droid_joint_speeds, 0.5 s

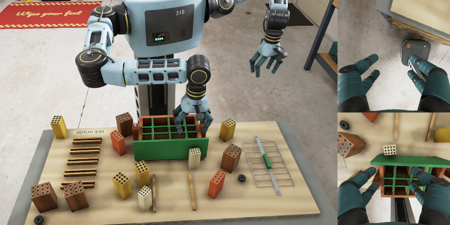R joints 86 24 -84 92 -94 96 -9, 473 -59 1028, -2 -2 -100, -24 -97 3, 66, tips 19 -41 131, 19 41 131, -19 41 131, -19 -41 131. L joints 35 115 -38 141 -78 74 -55, 292 351 1038, 0 0 -100, 0 -100 0, 59, tips 19 38 131, 19 -38 131, -19 -38 131, -19 38 131. Torso joints 757. Base. Camera 1058 -367 1681, -69 27 -67, 36 93 0

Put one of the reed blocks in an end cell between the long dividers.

[-0.16, -0.14, -0.09, -0.47, -0.13, -0.25, -0.42, 0.40, 0.000, 0.000, 0.000, 0.000, 0.000, 0.000, 0.000, 0.000, 0.000, 0.000, 0.000, 0.000, 0.01, 0.01, -0.01, 0.01, 0.00, -0.01, 0.00, 0.46, 0.000, 0.000, 0.000, 0.000, 0.000, 0.000, 0.000, 0.000, 0.000, 0.000, 0.000, 0.000, 0.000, 0.000, 0.000, 0.000]
